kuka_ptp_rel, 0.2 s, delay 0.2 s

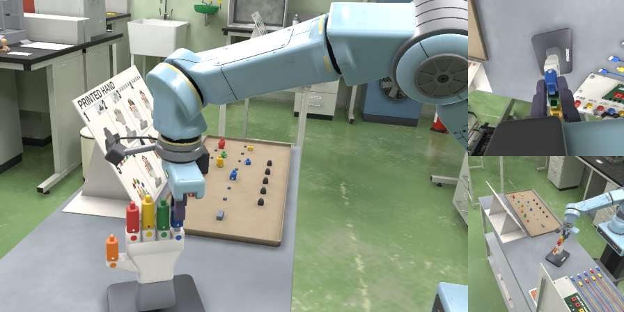R joints -31 44 -43 80 5 77 116, 648 53 1089, 4 -7 -100, -47 88 -8, 17. Torso joints 582. Base. Camera 472 677 1430, 13 -92 -37, -98 -17 7

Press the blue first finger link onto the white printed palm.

PTP_REL {A1 0.13, A2 0.65, A3 0.29, A4 0.78, A5 1.04, A6 -1.53, A7 0.10}
GRIP(0.1)
